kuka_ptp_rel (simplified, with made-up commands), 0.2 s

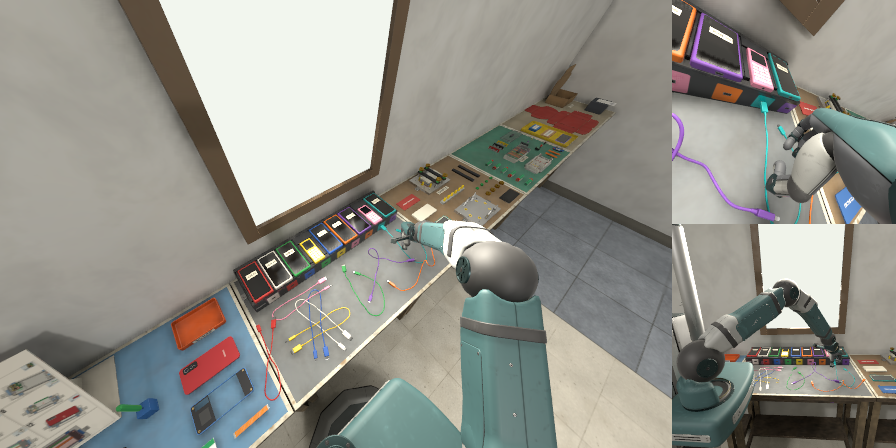R joints -45 56 82 5 -2, 535 488 71, 1 -2 -100, 69 72 -1, 11, tips 17 28 106, 17 65 108, 6 43 74. Torso joints 698. Base. Head 52 50. Camera -12 234 825, 40 51 -77, 79 -62 0

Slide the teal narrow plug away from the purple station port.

PTP_REL {A1 1.02, A2 2.73, A3 -5.43, A4 2.40, A5 6.47}
GRIP(11.5)
